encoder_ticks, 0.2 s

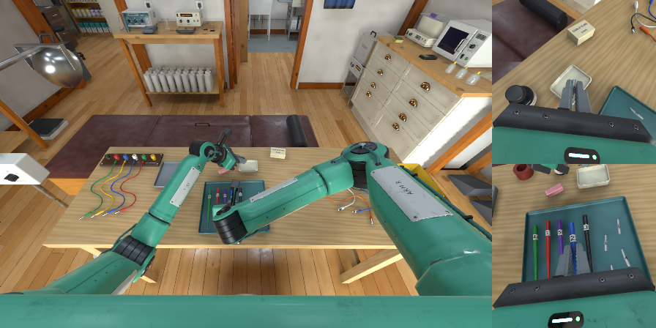R joints 72 10 -112 115 -159 92 112, 477 50 54, 69 5 -72, 7 -100 0, 8. L joints 30 11 -28 88 -132 66 -32, 682 17 64, 39 -65 -65, -86 -51 0, 6. Torso joints 721. Camera 134 1 659, 66 0 -75, 0 -100 0
2867,2158,778,3354,240,3098,3322,8,2388,2171,1729,3047,550,2801,1686,6,721

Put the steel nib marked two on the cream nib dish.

2865,2160,779,3321,238,3067,3308,0,2396,2153,1719,3005,545,2776,1671,0,721
